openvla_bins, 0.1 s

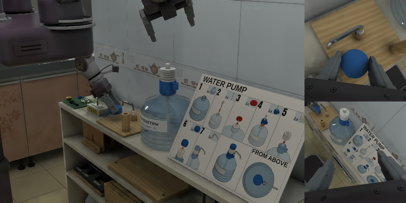R 48 -188 1004, 23 50 84, 93 -37 -4, 94. L -149 24 1613, 54 81 22, -6 29 -95, 57. Base. Camera 583, -1 -95 -31

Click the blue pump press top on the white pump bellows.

128 128 128 128 128 128 255 135 116 117 128 131 129 127 128 128 128
